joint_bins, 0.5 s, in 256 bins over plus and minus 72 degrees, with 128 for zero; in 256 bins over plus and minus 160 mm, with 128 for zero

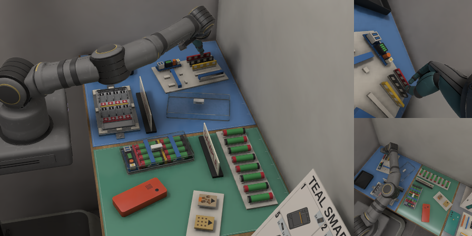R joints -159 -74 -101 58 -42 59 -78, 613 205 62, 32 5 -95, -15 99 0, 0, tips 13 30 104, 14 49 104, 5 37 62. Torso joints 469. Base. Camera 228 -1201 1043, 16 74 -66, 98 -21 1

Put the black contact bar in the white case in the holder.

129 127 128 129 128 126 127 17 127 121 131 127 135 131 128 128 130 128 128 128 128
